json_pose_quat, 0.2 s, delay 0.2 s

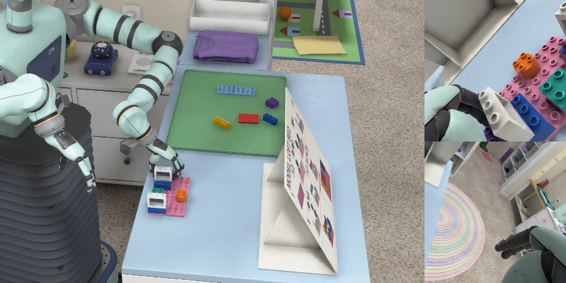R 414 -391 271, 0 0 -100, 93 -38 0, 81, tips 13 -10 103, 18 89 104, 3 90 105. L 480 -34 22, 0 -1 -100, -98 -22 1, 45, tips 12 -9 104, 18 -66 105, 4 -66 105. Base. Camera 1026 -1396 1204, -23 77 -59, 95 31 3
{"right": {"position": [0.414, -0.391, 0.271], "rotation": [0.002, -0.830, -0.558, 0.000], "gripper": 0.081, "thumb": [0.013, -0.010, 0.103], "index": [0.018, 0.089, 0.104], "middle": [0.003, 0.090, 0.105]}, "left": {"position": [0.480, -0.034, 0.022], "rotation": [0.004, 0.781, -0.625, 0.001], "gripper": 0.045, "thumb": [0.012, -0.009, 0.104], "index": [0.018, -0.066, 0.105], "middle": [0.004, -0.066, 0.105]}, "base": [0.000, 0.000, 0.000]}

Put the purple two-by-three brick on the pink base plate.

{"right": {"position": [0.413, -0.391, 0.271], "rotation": [0.001, -0.830, -0.558, 0.000]}, "left": {"position": [0.480, -0.034, 0.024], "rotation": [0.004, 0.780, -0.626, 0.001], "gripper": 0.057, "thumb": [0.012, -0.001, 0.103], "index": [0.018, -0.076, 0.105], "middle": [0.004, -0.076, 0.105]}}
